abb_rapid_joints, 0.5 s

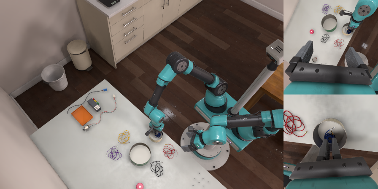R joints 10 36 109 158 -30 -14, 573 -232 74, 9 14 -99, 37 -92 -9, 11. L joints -34 16 116 -20 17 158, 554 -1 364, 48 -48 -73, -85 -45 -27, 94. Camera 991 149 1525, -31 -41 -86, -80 60 0
T_ROB_R: MoveAbsJ [9.9,35.5,108.8,157.8,-30.4,-13.9], vmax, fine, tool0;
T_ROB_R: g_MoveTo 11.0;
T_ROB_L: MoveAbsJ [-33.5,16.4,116.2,-20.1,17.4,157.5], vmax, fine, tool0;
T_ROB_L: g_MoveTo 94.0;

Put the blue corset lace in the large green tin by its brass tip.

T_ROB_R: MoveAbsJ [9.3,36.6,107.1,157.0,-31.9,-16.5], vmax, fine, tool0;
T_ROB_L: MoveAbsJ [-33.5,16.4,116.3,-20.1,17.4,157.6], vmax, fine, tool0;
